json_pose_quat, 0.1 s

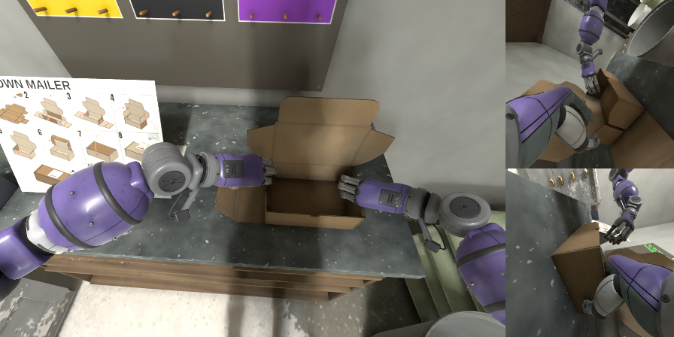R 444 -271 38, 71 11 -70, 5 98 21, 17, tips 14 33 123, 22 64 124, 5 67 125, -12 69 122. L 439 -17 106, 47 -26 -84, 9 97 -25, 25, tips 15 -27 124, 21 -67 126, 4 -68 125, -13 -69 122. Base. Head -2 54. Camera 145 -2 558, 58 -2 -81, -3 -100 0
{"right": {"position": [0.444, -0.271, 0.038], "rotation": [0.377, 0.064, 0.920, 0.087], "gripper": 0.017, "thumb": [0.014, 0.033, 0.123], "index": [0.022, 0.064, 0.124], "middle": [0.005, 0.067, 0.125], "ring": [-0.012, 0.069, 0.122]}, "left": {"position": [0.439, -0.017, 0.106], "rotation": [0.249, 0.011, 0.960, -0.131], "gripper": 0.025, "thumb": [0.015, -0.027, 0.124], "index": [0.021, -0.067, 0.126], "middle": [0.004, -0.068, 0.125], "ring": [-0.013, -0.069, 0.122]}, "base": [0.000, 0.000, 0.000], "head": [-0.029, 0.947]}

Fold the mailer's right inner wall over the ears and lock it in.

{"right": {"position": [0.445, -0.271, 0.068], "rotation": [0.309, 0.057, 0.946, 0.078], "gripper": 0.032, "thumb": [0.015, 0.023, 0.124], "index": [0.021, 0.070, 0.125], "middle": [0.005, 0.071, 0.125], "ring": [-0.012, 0.073, 0.122]}, "left": {"position": [0.441, 0.012, 0.120], "rotation": [0.167, 0.009, 0.974, -0.151], "gripper": 0.027, "thumb": [0.016, -0.027, 0.124], "index": [0.021, -0.068, 0.126]}, "base": [0.000, 0.000, -0.001]}
